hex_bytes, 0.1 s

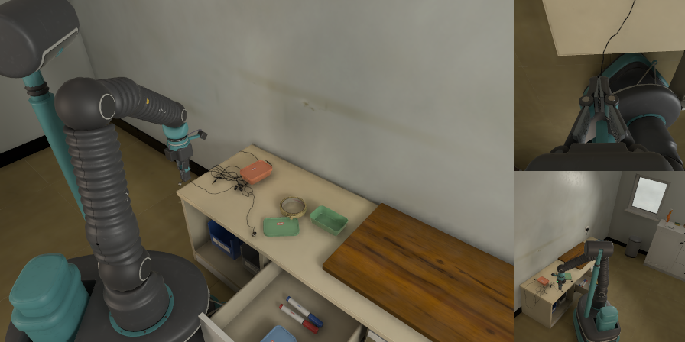R -272 754 964, 0 100 0, 73 0 -68, 0. Camera 1282, -3 61 79, 100 4 0

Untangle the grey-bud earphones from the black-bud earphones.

8088828C67FF8027F6FFF
